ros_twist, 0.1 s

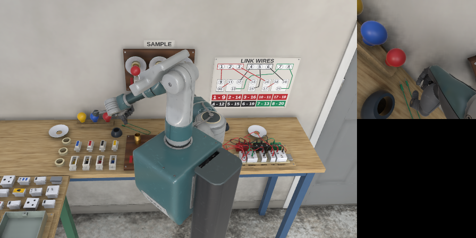R 654 -283 891, -13 -29 -95, 74 -67 11, 7, tips 17 31 106, 18 63 108, 6 43 74, -10 40 66, -21 39 59. Base. Camera -372 485 1916, 51 -59 -63, -73 -68 3

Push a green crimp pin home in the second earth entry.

twist: {linear: {x: 0.008, y: 0.018, z: -0.023}, angular: {x: 0.35, y: -0.26, z: 0.09}}
gripper: {position: 0.006}
thumb: {thumb_x: 0.000, thumb_y: 0.012, thumb_z: 0.000}
index: {index_x: 0.008, index_y: -0.025, index_z: -0.009}
middle: {middle_x: 0.000, middle_y: 0.000, middle_z: 0.000}
ring: {ring_x: 0.000, ring_y: 0.000, ring_z: 0.000}
little: {little_x: 0.000, little_y: 0.000, little_z: 0.000}
cmd_vel: {linear: {x: 0.000, y: 0.000}, angular: {z: 0.00}}
